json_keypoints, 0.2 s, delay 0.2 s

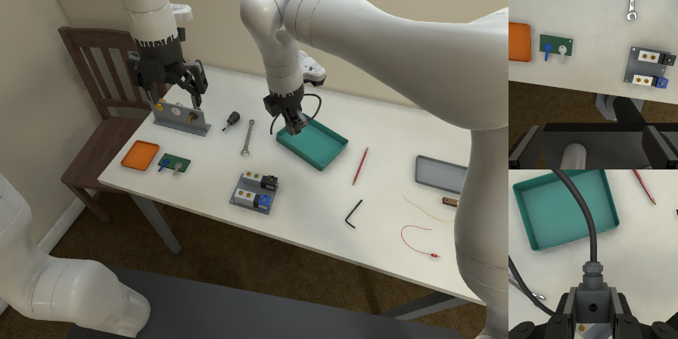R 526 3 1002, 17 -20 -97, -77 -63 0, 27. L 429 254 1120, 0 0 -100, 0 -100 0, 85. Camera 16 13 1496, 57 10 -81, 17 -98 0
{"right": {"points": [505.8, 26.9, 1118.0, 544.1, 17.7, 1002.2, 507.5, -12.2, 1002.1]}, "left": {"points": [429.5, 254.2, 1240.1, 429.4, 201.4, 1120.1, 429.4, 306.8, 1120.1]}}

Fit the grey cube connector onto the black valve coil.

{"right": {"points": [488.8, 52.4, 1097.0, 511.1, 24.8, 981.1, 478.4, 18.3, 981.2]}, "left": {"points": [429.2, 255.8, 1240.2, 429.2, 203.1, 1120.2, 429.2, 308.5, 1120.2]}}
